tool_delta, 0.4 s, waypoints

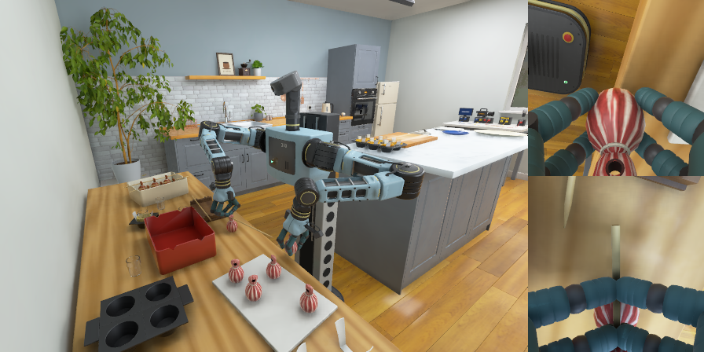R -168 489 935, 1 100 -1, 70 0 71, 0, tips 19 -6 109, 19 6 109, -19 6 109, -19 -5 108. L 77 500 736, -19 97 18, -70 0 -71, 25, tips 19 21 130, 19 -20 130, -19 -20 130, -19 18 130. Base. Camera 540, -1 32 95, 100 2 0

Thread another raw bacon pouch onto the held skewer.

R500500500t500508494i500486487m500486488r500514485 L485526514501501499485t500493498i500511496m500510497r500491497 B500500500
